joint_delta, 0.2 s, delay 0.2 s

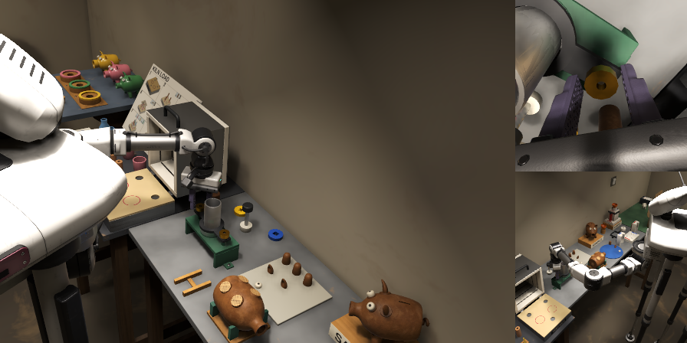R joints -56 95 92 99 -94 -87 115, 758 63 106, 0 1 -100, -38 92 1, 38. Torso joints 636. Base. Camera -212 -686 1012, 73 42 -53, 54 -83 8

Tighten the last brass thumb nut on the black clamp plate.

R499507511499491514001500 T503 B500500500
